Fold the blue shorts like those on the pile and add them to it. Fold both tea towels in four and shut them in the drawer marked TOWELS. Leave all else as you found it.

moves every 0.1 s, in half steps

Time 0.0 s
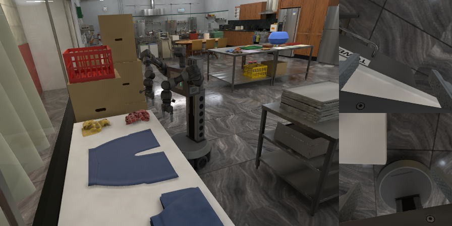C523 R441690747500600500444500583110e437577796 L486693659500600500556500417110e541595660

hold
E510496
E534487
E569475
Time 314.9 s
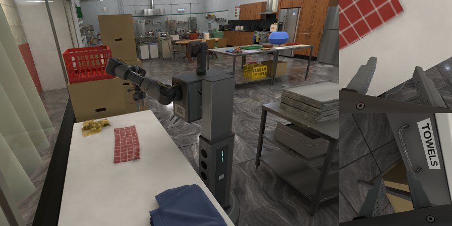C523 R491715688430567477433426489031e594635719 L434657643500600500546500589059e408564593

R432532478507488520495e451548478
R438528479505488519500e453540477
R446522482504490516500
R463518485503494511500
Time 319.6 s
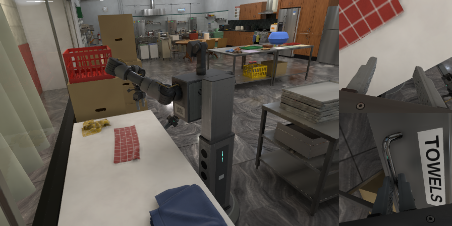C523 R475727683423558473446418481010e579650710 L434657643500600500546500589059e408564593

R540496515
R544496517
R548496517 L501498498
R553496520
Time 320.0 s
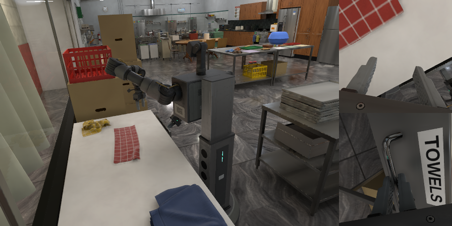C523 R483727685423558473446418481010e586648712 L434657643500600500546500589059e408564593

R556496519
R559496521
R561496522
R567496524
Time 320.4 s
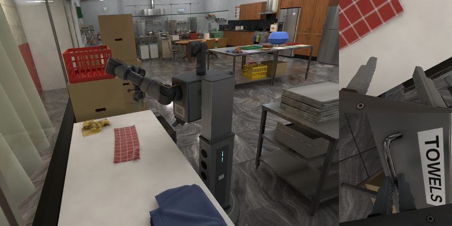C523 R493727689423558473446418481010e596647714 L434657643500600500546500589059e408564593

R571496526
R574496528e560478508
R574496528e559476507
R569496525
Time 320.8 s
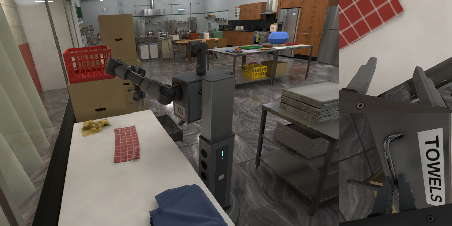C523 R507727694423557473446418481010e607644715 L434657643500600500546500589059e408564593

R561496522
R547496519
R536496514
R520496510
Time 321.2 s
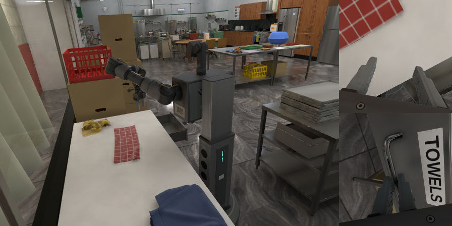C523 R516727697423557473446418481010e615642715 L434657643500600500546500589059e408564593

hold
hold
hold
R518496508
R534496513
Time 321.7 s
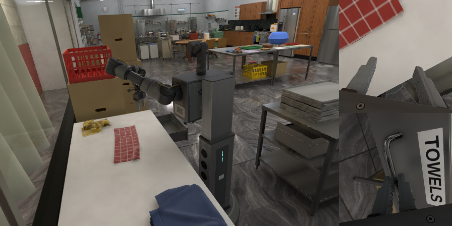C523 R518727697423557473446418481010e616641715 L434657643500600500546500589059e408564593

R534496513
hold
hold
hold
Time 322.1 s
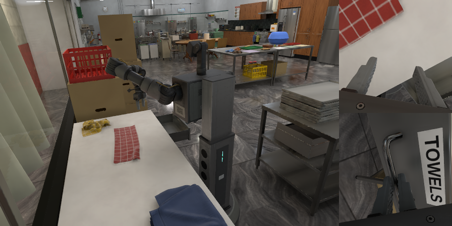C523 R522727699423557473446418481010e619640715 L435657643500600500546500589059e408564593

R518496508
R534496513
R534496513
R518496508
